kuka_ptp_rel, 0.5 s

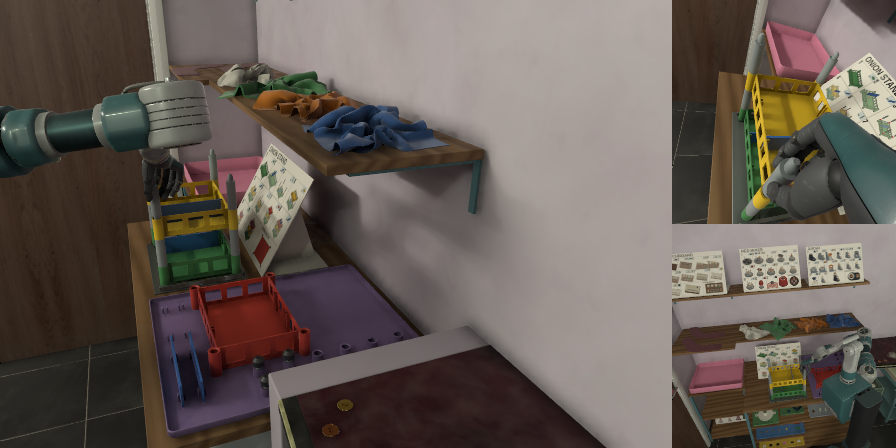R joints 105 46 -113 126 71 -37 56, 431 18 261, -16 23 -96, 78 63 2, 15, tips 15 31 124, 21 60 126, 4 62 125, -12 55 121, -28 57 109. Torso joints 749. Base. Camera -66 -1144 679, 64 67 -38, 73 -69 1

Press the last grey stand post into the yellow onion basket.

PTP_REL {A1 -1.33, A2 -0.12, A3 -0.19, A4 -0.26, A5 -1.77, A6 0.34, A7 0.59}
GRIP(0.3)
SET_thumb({thumb_x -1.1, thumb_y -0.4, thumb_z -0.5})
